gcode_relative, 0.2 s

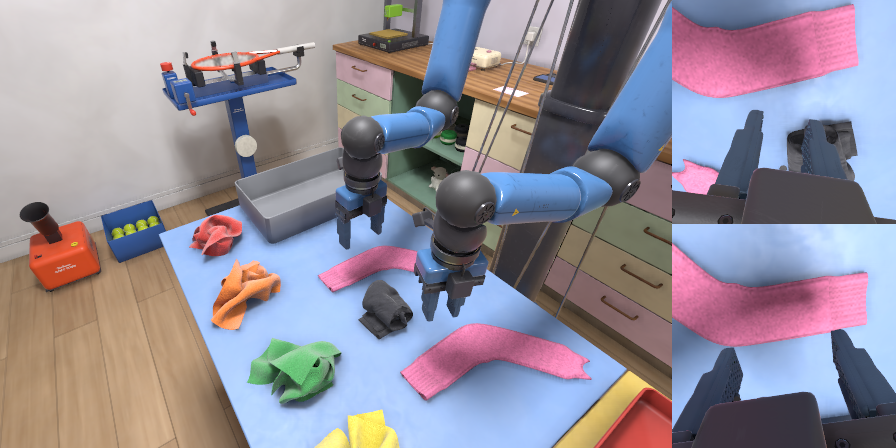R 479 -83 102, 0 0 -100, 100 0 0, 74. L 492 159 108, 0 0 -100, 91 -41 0, 34. Base. Camera 850 402 607, -42 -66 -62, -83 56 -3

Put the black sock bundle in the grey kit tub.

T1 G91 G1 X5.0 Y17.8 Z-1.2 A0.0 B0.0 C0.0 S77.2
T2 G91 G1 X-20.5 Y33.1 Z-2.3 A-0.2 B-0.1 C-6.1 S33.8
